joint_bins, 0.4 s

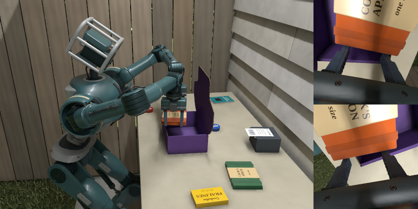R joints 116 22 -99 99 -66 88 -20, 412 -44 941, 0 -2 -100, 100 9 0, 60. L joints 121 38 -104 111 114 -88 -16, 397 136 940, 0 2 -100, -100 -9 0, 60. Torso joints 252. Base. Camera 573 -1250 1547, -18 90 -39, 98 19 -1

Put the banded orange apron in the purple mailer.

117 108 130 82 120 136 73 138 126 130 123 115 125 127 145 138 128 128 128 128
